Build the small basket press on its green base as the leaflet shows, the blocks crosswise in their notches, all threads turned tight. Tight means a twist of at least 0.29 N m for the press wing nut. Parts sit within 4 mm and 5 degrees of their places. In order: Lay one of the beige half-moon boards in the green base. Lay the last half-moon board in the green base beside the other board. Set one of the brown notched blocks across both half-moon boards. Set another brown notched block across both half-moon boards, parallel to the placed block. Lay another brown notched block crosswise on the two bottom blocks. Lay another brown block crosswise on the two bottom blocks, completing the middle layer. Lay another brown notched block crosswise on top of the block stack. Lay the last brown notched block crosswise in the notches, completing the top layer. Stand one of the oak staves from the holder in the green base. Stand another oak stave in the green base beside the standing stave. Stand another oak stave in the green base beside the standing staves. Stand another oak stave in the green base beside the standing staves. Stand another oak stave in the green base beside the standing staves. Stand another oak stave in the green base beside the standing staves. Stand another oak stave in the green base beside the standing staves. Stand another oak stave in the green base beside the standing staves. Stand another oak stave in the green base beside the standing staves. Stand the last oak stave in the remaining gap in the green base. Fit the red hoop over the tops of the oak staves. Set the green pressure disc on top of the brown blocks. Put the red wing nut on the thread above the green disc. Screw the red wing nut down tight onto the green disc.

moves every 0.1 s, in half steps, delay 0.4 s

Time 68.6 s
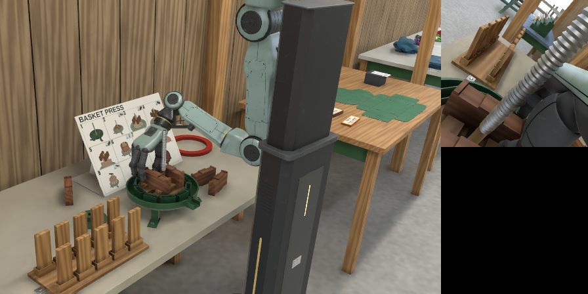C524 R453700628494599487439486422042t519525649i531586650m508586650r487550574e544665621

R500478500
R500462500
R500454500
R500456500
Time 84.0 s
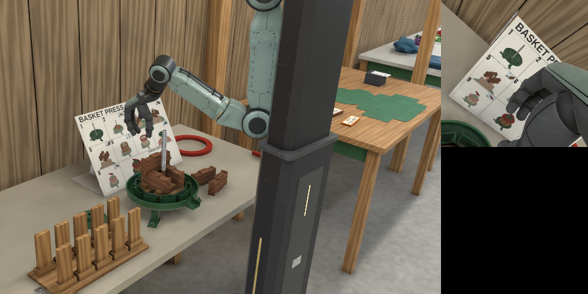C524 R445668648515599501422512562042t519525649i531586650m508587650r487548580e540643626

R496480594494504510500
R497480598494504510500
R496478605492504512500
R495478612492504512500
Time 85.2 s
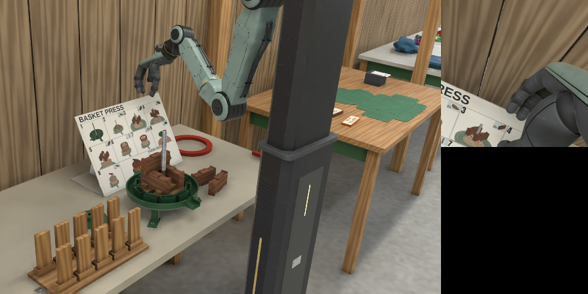C524 R440653715489597479425505566042t519525649i531586650m508587650r487548580e518640648

R503528600494504513500
R504536590492506512500
R506544579494506510500
R506550569496504510500
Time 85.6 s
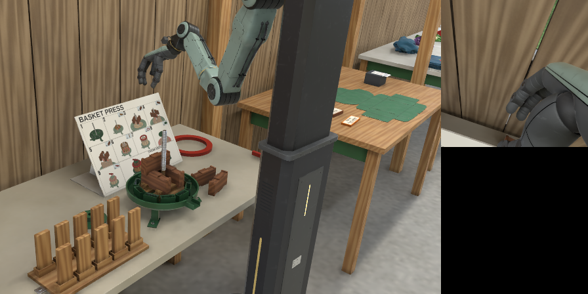C524 R439653740479593472426504567042t519525649i531586650m508587650r487548580e513633666

R507550559498504509500
R506544548498504506500
R505536534499504504500
R503522515500502503500
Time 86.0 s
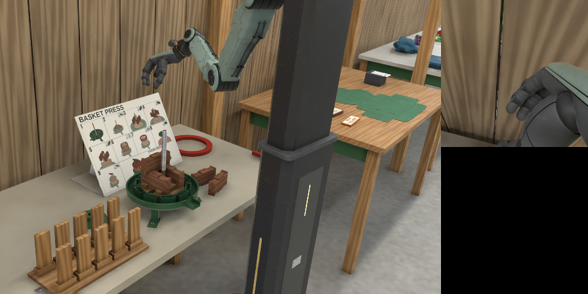C524 R439662759470589466428502569042t519525649i531586650m508587650r487548580e513626680

hold
hold
hold
hold
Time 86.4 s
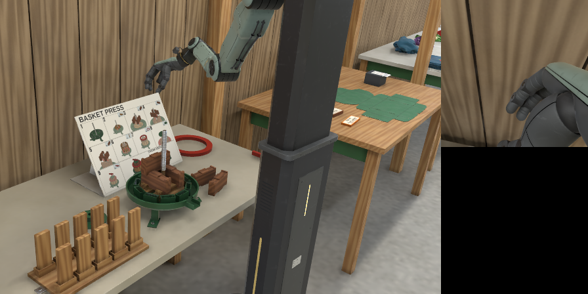C524 R441670769465587464429500570042t519525649i531586650m508587650r487548580e513619689

hold
R497502500
hold
hold
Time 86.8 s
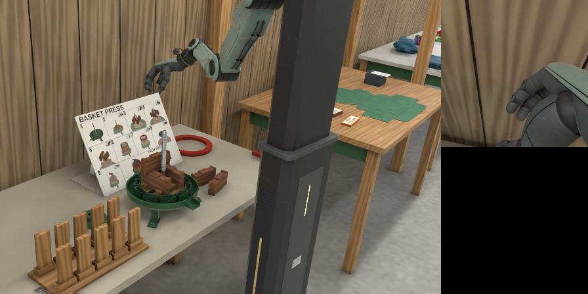C524 R441670769465587465429500570042t519525649i531586650m508587650r487548580e513619689

hold
R500502500
R500512500e500514500
R500526500e500528500
R500538500e500538500
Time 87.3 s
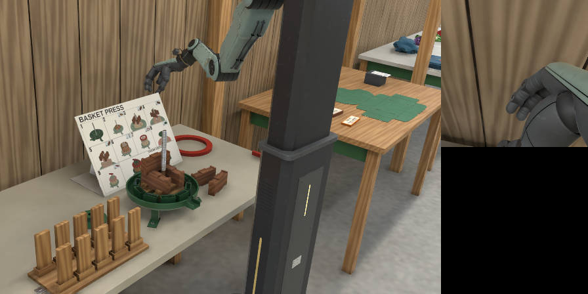C524 R440671769465587465429500570042t519525649i531586650m508587650r487548580e513619689

R500548500e500540500
R500550500e500540500
R500542500e500540500
R500538500e500540500
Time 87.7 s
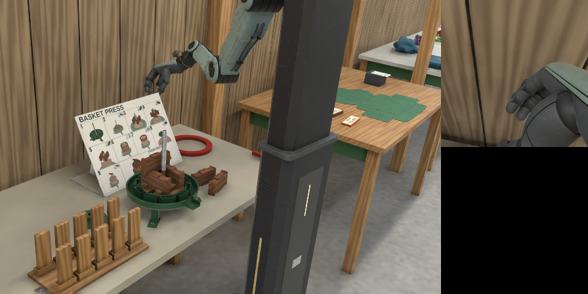C524 R441674769465587465429500570042t519525649i531586650m508587650r487548580e513622689

R500540500e500540500
R500540500e500540500
R500538500e500540500
R500538500e500540500
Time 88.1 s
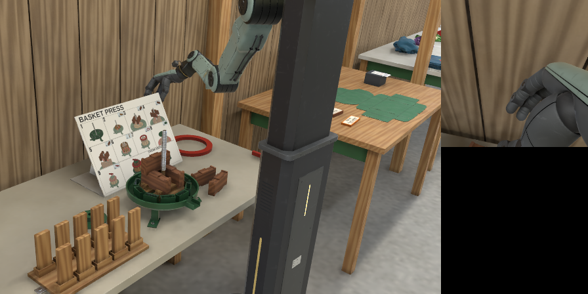C524 R441684769465587465429500570042t519525649i531586650m508587650r487548580e513631689

R500542500e500540500
R500540500e500540500
R500538500e500540500
R500538500e500540500
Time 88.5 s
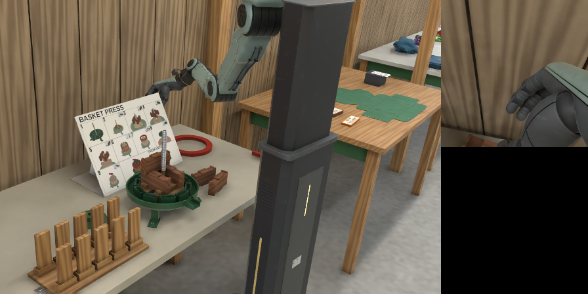C524 R441693769465587465429500570042t519525649i531586650m508587650r487548580e513640689

R500536500e500540500
R500526500e501542498
R500514500e501526498
hold
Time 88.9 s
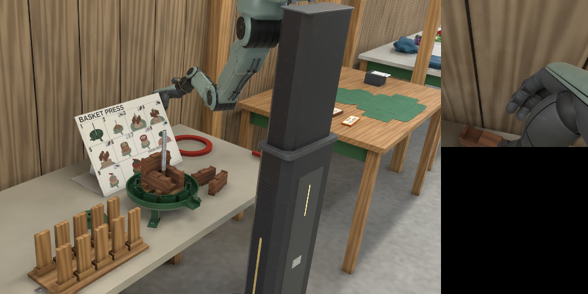C524 R441703769465587465429500570042t519525649i531586650m508587650r487548580e513651690

hold
hold
hold
R502516501t500502500i500497500m500498500
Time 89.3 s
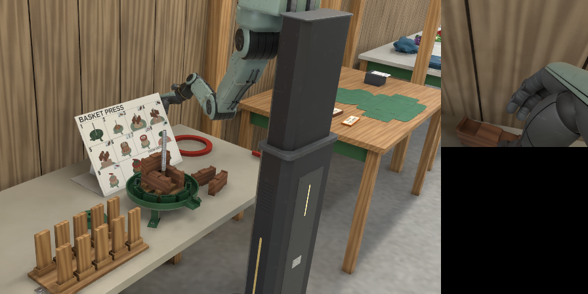C524 R441708769465587465429500571042t519525649i531586650m508587650r487548580e513657689

R503532500t500505500i500494500m500495500
R503536500t500505500i500494500m500495500
R502536501t500505500i500493500m500495500
R502536501500500500500t500504500i500493500m500495500
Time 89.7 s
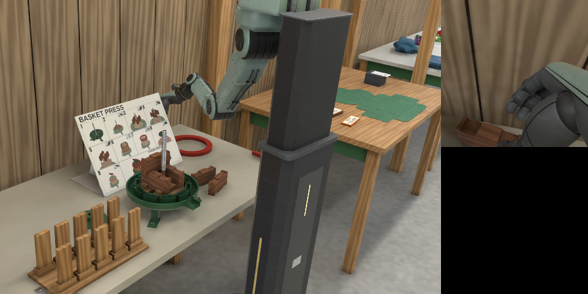C524 R441708769465587465429500570042t519525649i531586650m508587650r487548580e513656689

R501534498t500504500i500493500m500495500
R500520500t500504500i500493500m500494500
Rt500499500i500498499m500494500
Rm500494500
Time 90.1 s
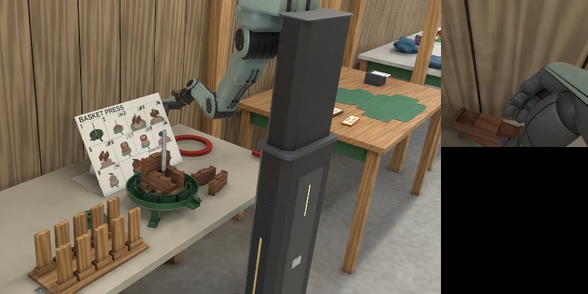C524 R441715769465587465429500570031t520531649i531579650m508581650r487548580e513655691

Rt500507499i499494499m500498499
Rt501519496i499489498m499495497r500501497
Rt502529491i498485496m499491495r500500496
Rt503531489i497484494m499488494
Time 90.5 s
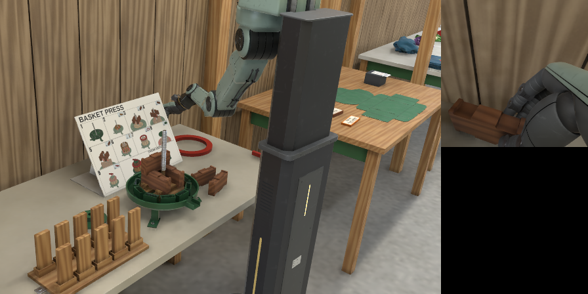C524 R441720769465586464429500570023t520532649i531574651m508575650r487548580e512654692

Ri497483494m499487494r500500497
R500498500t503530490r500500497
R500484500r500500497
R500468500r500501497
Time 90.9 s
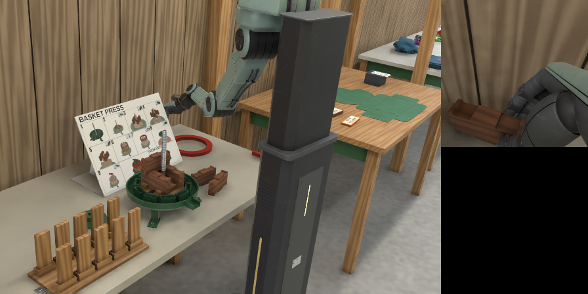C524 R441720769465587464429500570021t519533649i531573651m508573650r487549577e512655691

R506450500t504530490r500501497
R513436500
R536424504500502500500r500501497
R560416504499504502500
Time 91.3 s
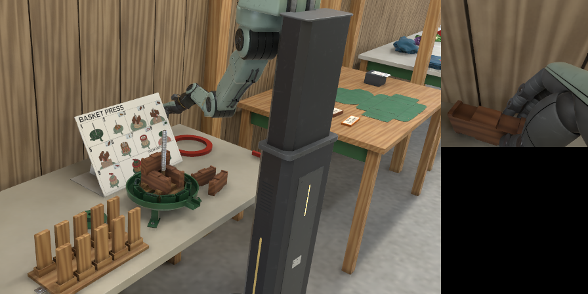C524 R441719769465587464429500570020t519534649i532572651m507573650r487549573e513655691

R575412499497506500500
R579412494497506500500r500501498
R578414483497506500500
R578416474497504500500
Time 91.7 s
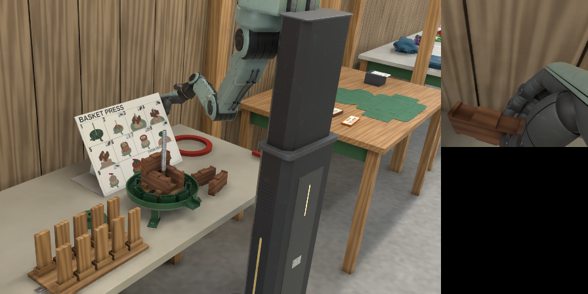C524 R445705770465587466430500571020t519534649i532572651m507573650r487550570e515658689

R577420463496504502500
R574424451496506502500
R567434434497508500500
R561444420497510500500
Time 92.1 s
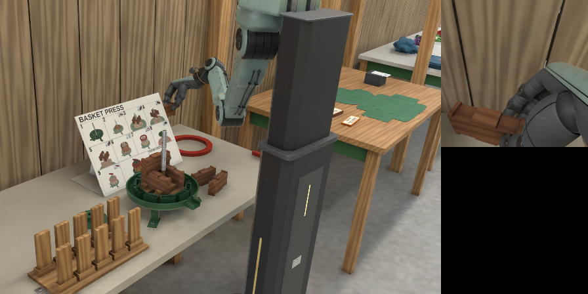C524 R462686768462587468434499575020t519534649i532572651m507573650r487551567e523662685

R544458403496508502500
R525472392496506502500
R507482387496506502500
R493488388
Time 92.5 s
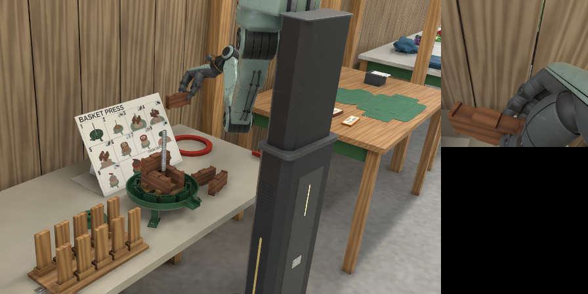C524 R478669757460586470439499579020t519534649i532572651m507573650r487551567e529666679

R488492410497500500500
R489494440
R494498471t505530490i496482494
R497500492
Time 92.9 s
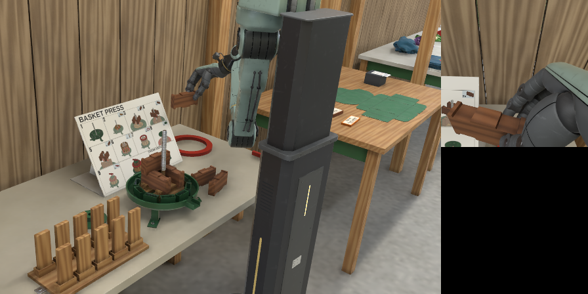C524 R484662734457586472445499583020t519534649i532572651m507573650r487551567e532674664

hold
hold
hold
B495500504
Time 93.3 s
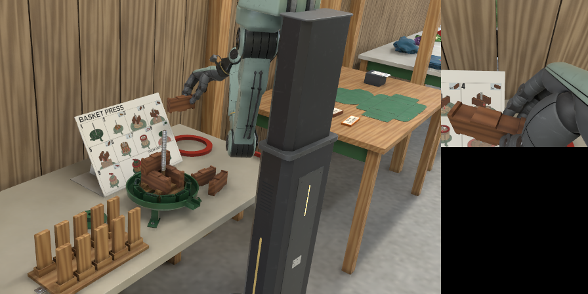C524 R482661720457586472445499584020t519534649i531572651m507573650r487551567e532677654

B486500511
B476500518
B468499525
B460499531
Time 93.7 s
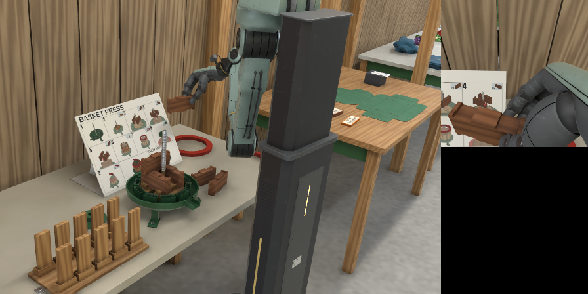C524 R482661720457585472445500583020t519534649i530572651m507573650r487551567e532677655

R500498497 B453499535
B447498540
B444498544
B442498544
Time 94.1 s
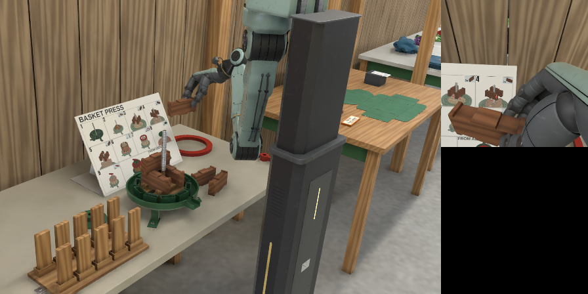C524 R483661710458585469440500580020t519534649i530572651m507573650r487551567e537677647

B441498544
B442498544
B445498542
B450498538
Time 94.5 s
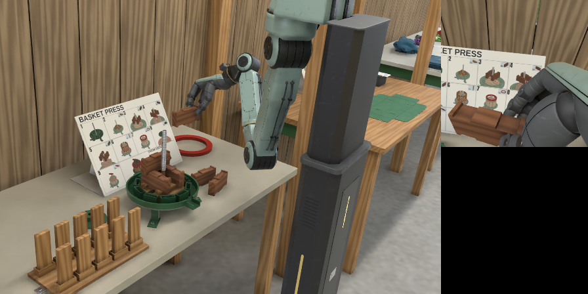C524 R489661686462585464431500573020t519534649i530572651m507573650r487551567e550677631

B457498533
B464499527
B472499519
B481499514
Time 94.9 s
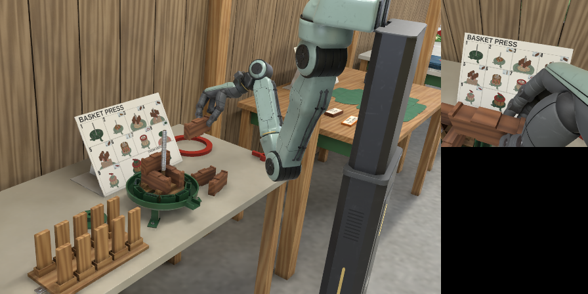C524 R499661661467585460422500563020t519534649i530572651m507573650r487551567e567677614

R500500503 B491499506
hold
Ri498482493m500488495
hold
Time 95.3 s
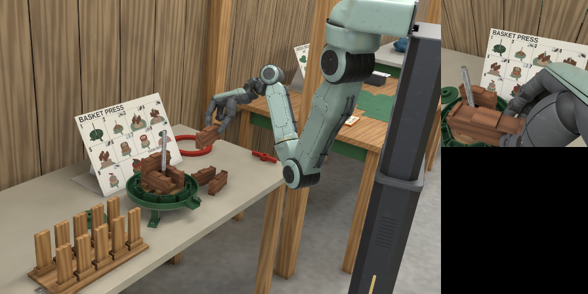C524 R508661645471585457417500556020t519534649i530572651m507573650r487551567e579677605

hold
R501498498
hold
hold
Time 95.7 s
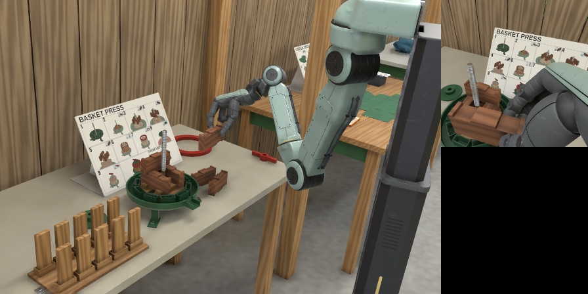C524 R509661644471585457416500555020t519534649i531572651m507573650r487551567e581677604

hold
hold
R462526486500502500500 B500500500
R423552470499504502500
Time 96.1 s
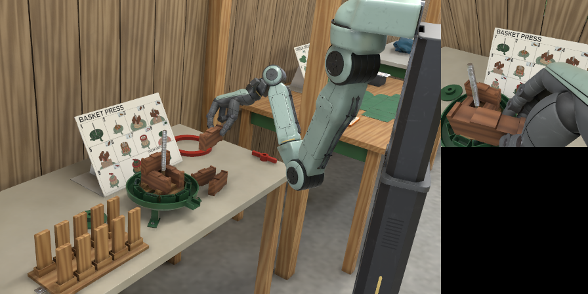C524 R509661644471585457416500555020t519534649i532572651m508573650r487551567e581677604

R407562464499506502500
R407562464500508500500
R409562464t506530490i496482493
R417556468500506503500
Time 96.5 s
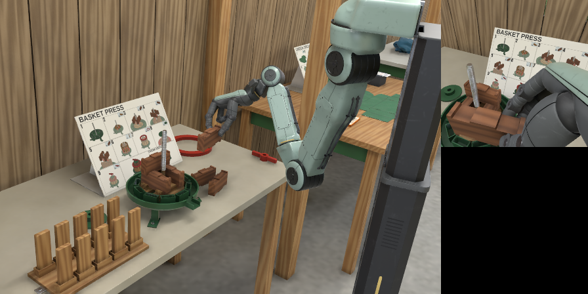C524 R506663643471585457417500555020t519534649i532572651m508573650r487551567e581677602

R450534481
R485512493
R498500499
hold
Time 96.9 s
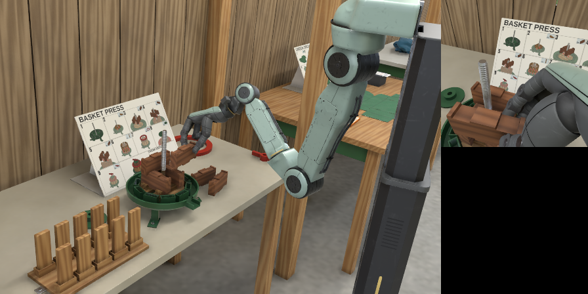C524 R485677635470585457419501558020t519534649i532572651m508573650r487551567e579679595

hold
hold
R500502500499502502500
R500506500499504502500
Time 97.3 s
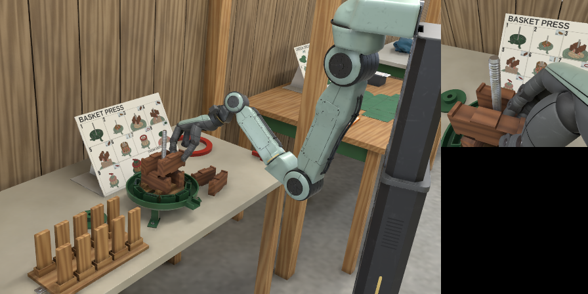C524 R479682633469585458420500560020t519534649i531572651m508573650r487551567e579679593

R500510500499506502500
R500512500500508500500
R500514500500506500500
R498512499
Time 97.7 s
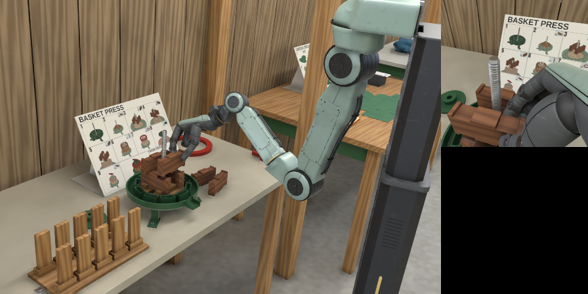C524 R479682633468585458420500560020t519534649i531572651m508573650r487551567e579679592

R500512500
R500514500
R500510500
R501506498
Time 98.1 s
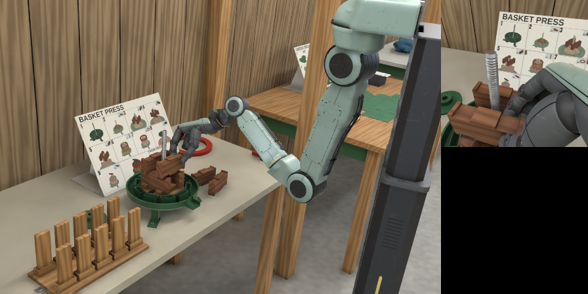C524 R478684633466584459423500564020t519534649i531572651m508573650r487551567e581679590

hold
hold
R500500500
hold
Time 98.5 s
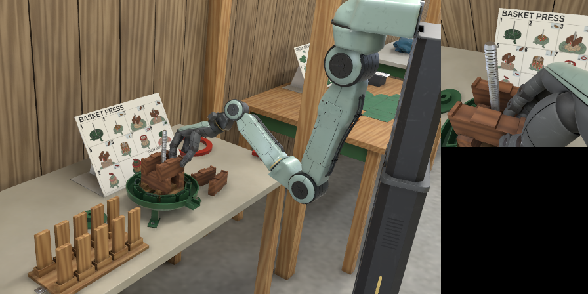C524 R478687633465584459423500564020t519534649i531572651m508573650r487551567e582680589

Rt505523493i497486495m500491497
Rt502508498i499495498m500497499
Rt500499500i501500500m500501500
Ri500501500
Rm500501500
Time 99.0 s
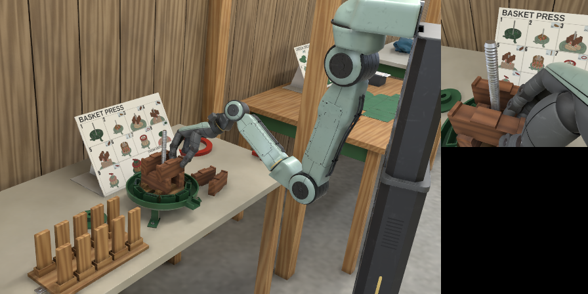C524 R478687633465584459423500564020t519534649i531572651m508573650r487551567e582680589

Rt500500499i499501500m500501500
Rt500498500i500503500m500503500
Rt500495500i500508499m500507500r500499504
Rt500492500i500511499m500509500r500497507
Ri500510499m500509500r500497508
Rt500498500m500508500r500499507
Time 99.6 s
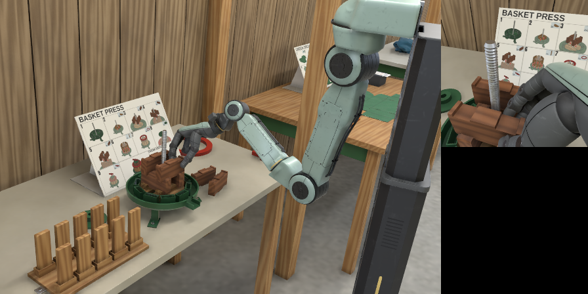C524 R478687633465584459423500564025t519531649i531574651m508575650r487551567e582680589

Rt500501500i500502500m500504500r500500505
Rt500502500m500501500r500500504
Rm500499500
R500498500
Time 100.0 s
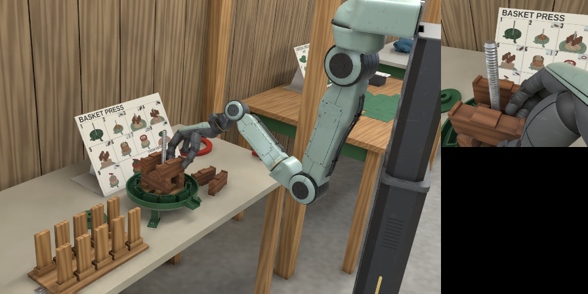C524 R478687633465584459423500564041t519524649i531585650m508584650r487548574e582680589

R500488500
R500474500
R500462500
R505458507503500497500
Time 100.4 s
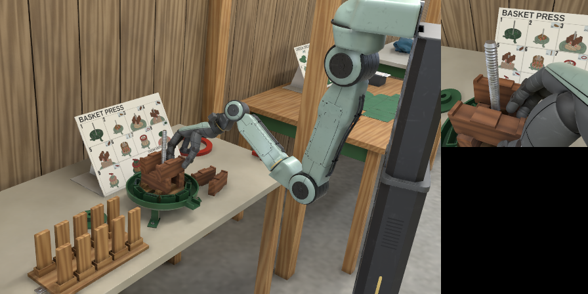C524 R478687633465584459423500564043t519525649i531587650m508587650r487548579e582680589

R522472527513496491500
R540494548525492480500
R552518556534488473500
R558538552539486470500
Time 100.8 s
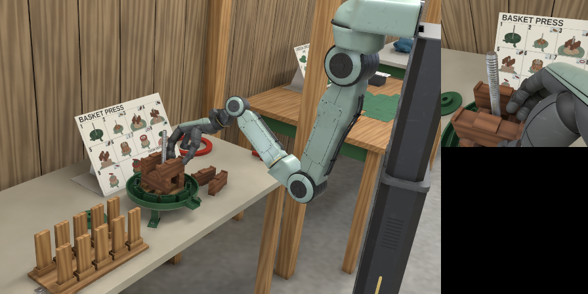C524 R479682633465584459423500564042t519525649i531587650m508587650r487548580e580679591

R557550544542488470500
R555558534545488470500
R552564526546488471500
R548568518545488473500
